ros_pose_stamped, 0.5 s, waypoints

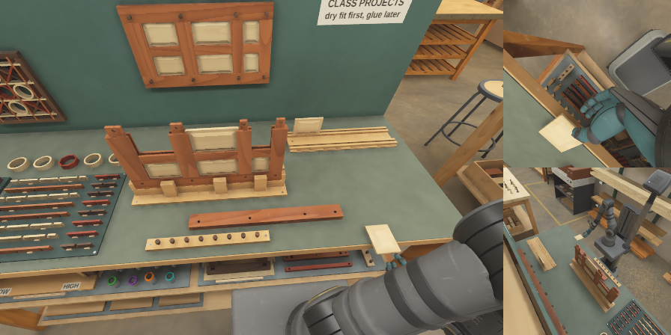R 209 -255 858, 98 -1 -17, -17 0 -98, 28, tips 13 19 105, 20 59 105, 5 59 105. Base. Head -5 48. Camera 17 151 1494, 67 -6 -74, -9 -100 0
pose: {position: {x: 0.2087, y: -0.2551, z: 0.8583}, orientation: {x: -0.540, y: 0.543, z: -0.457, w: 0.453}}
gripper: {position: 0.0281}
thumb: {thumb_x: 0.0127, thumb_y: 0.0188, thumb_z: 0.1045}
index: {index_x: 0.0198, index_y: 0.0595, index_z: 0.1052}
middle: {middle_x: 0.0052, middle_y: 0.0594, middle_z: 0.1054}
base: {forward: 0.0000, left: 0.0000, turn_left: 0.000}
head: {pan: -0.086, tilt: 0.839}

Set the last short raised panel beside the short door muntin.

pose: {position: {x: 0.2538, y: -0.2551, z: 0.8589}, orientation: {x: -0.539, y: 0.544, z: -0.459, w: 0.451}}
gripper: {position: 0.0280}
thumb: {thumb_x: 0.0127, thumb_y: 0.0182, thumb_z: 0.1045}
index: {index_x: 0.0198, index_y: 0.0594, index_z: 0.1057}
middle: {middle_x: 0.0052, middle_y: 0.0601, middle_z: 0.1046}
base: {forward: 0.0000, left: 0.0001, turn_left: 0.000}
head: {pan: -0.088, tilt: 0.839}
